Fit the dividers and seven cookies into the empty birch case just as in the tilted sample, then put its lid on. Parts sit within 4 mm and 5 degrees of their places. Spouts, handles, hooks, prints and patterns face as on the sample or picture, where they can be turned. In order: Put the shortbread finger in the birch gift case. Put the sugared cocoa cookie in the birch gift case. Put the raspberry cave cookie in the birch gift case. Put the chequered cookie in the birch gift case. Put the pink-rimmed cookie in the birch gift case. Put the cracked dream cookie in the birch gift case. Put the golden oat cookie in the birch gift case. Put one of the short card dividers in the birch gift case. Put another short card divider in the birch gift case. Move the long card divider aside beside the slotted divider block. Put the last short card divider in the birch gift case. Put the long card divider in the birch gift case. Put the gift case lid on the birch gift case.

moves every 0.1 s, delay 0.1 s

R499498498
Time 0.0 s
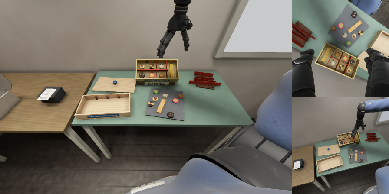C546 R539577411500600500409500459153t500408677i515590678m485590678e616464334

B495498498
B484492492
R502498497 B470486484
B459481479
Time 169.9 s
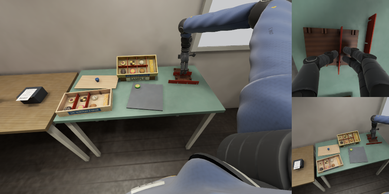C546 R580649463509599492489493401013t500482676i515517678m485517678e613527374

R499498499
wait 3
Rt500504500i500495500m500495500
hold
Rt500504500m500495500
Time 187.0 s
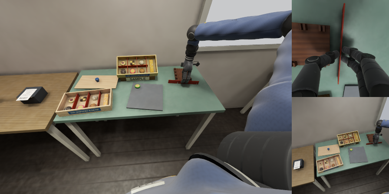C546 R577652438499600493492493401003t500487676i515513678m485511678e637531359

Rt500499500i500496500m500500499
Rt500504498i500497499m500496498
Rt500510495i500494497m500492496
Rt500515493i500492495m500489495
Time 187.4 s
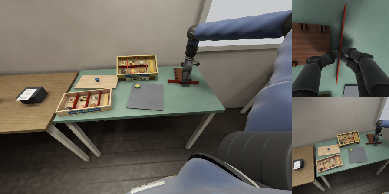C546 R577652438499600493492493401000t500487676i515510678m485509678e637531359

Ri500492496
Ri500491496m500490496
Rt500512495
hold
hold
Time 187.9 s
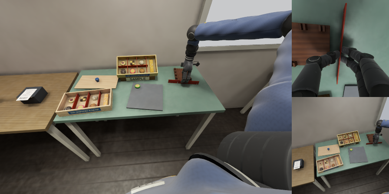C546 R577652438499600493492493401000t500489676i515510677m485509678e637531359

R500492498
R500485498
R499473499e499489498
R497465498
R486460495
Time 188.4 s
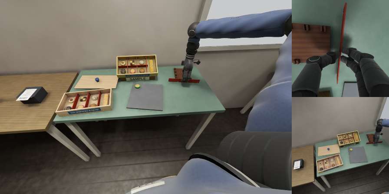C546 R577645437499600493492493401000t500489676i515510677m485509678e638527357

R473465491
R459477487500498499500
R450491484e477490515
R446498483499498500500e474491517
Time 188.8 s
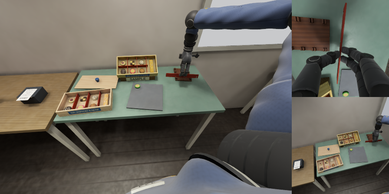C546 R565633434500600494493494400000t500489676i515510677m485509678e632522360

R445499482499498501500e472493518
R447499482500498501500e473495517
R447498482500498501500e472496517
R447498482500498501500e470496517
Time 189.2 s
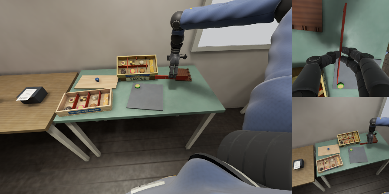C546 R542633427500600494496494400000t500489676i515510677m485509678e621518367

R446499483500498501500e468496517
R446499483500498501500e466496517
R446498482500498500500e465497517
R446498482500498501500e464498516
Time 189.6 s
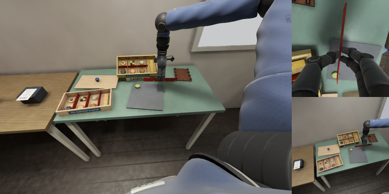C546 R520634421501600493499493400000t500489676i515510677m485509678e606515374

R446498482500498501500e463498515
R447499482500498501500e461497514
R447498483500498501500
R446498483500498501500
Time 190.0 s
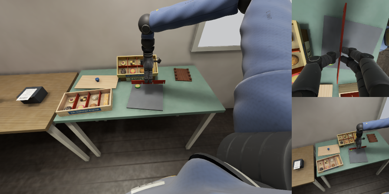C546 R497634414501600494502494400000t500489676i515510677m485509678e590513380

R446499483500498500500
R446499483500498500500e454498510
R446499482500498501500
R446498482500498501500
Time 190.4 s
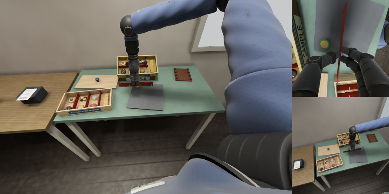C546 R475634407501600493505493400000t500489676i515510677m485509678e570512384

R447498482500498501500
R446498482500498500500e452501504
R447499482500498500500e451501502
R446498483500498501500e452503501
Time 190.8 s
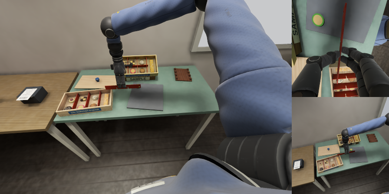C546 R453634400501600493508493401000t500489676i515510677m485509678e550512386

R446499483500498501500e452504499
R447499482e451504497
R446499482500498500500
R447498482501498500500
